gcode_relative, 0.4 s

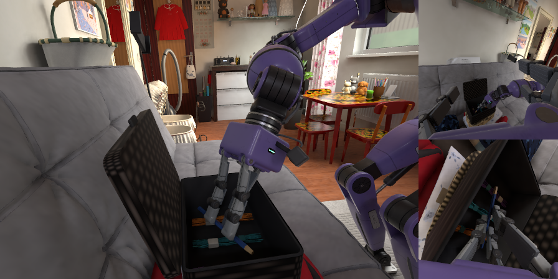R 683 251 208, 45 33 -83, 77 34 55, 7. L 411 411 628, 85 -52 -7, -48 -82 32, 128. Camera 730 552 462, -8 -94 -33, -99 10 -4

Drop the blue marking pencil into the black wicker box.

T1 G91 G1 X0.3 Y0.4 Z-0.4 A-0.2 B0.3 C0.0 S24.3
T2 G91 G1 X-0.1 Y0.1 Z0.0
